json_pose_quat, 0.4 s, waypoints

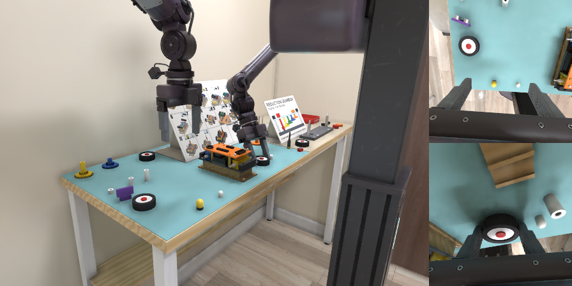R 273 -140 18, -48 11 -87, -22 -97 0, 56. L 300 220 181, 0 0 -100, -2 -100 0, 93. Base. Camera -202 695 364, 61 -74 -29, -77 -64 1
{"right": {"position": [0.273, -0.140, 0.018], "rotation": [0.028, -0.960, 0.110, 0.255], "gripper": 0.056}, "left": {"position": [0.300, 0.220, 0.181], "rotation": [0.000, -1.000, 0.010, 0.000], "gripper": 0.093}, "base": [0.000, 0.000, 0.000]}

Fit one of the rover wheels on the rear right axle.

{"right": {"position": [0.284, -0.140, 0.086], "rotation": [-0.002, -0.990, -0.026, 0.137], "gripper": 0.046}, "left": {"rotation": [0.001, -1.000, 0.010, 0.000]}}
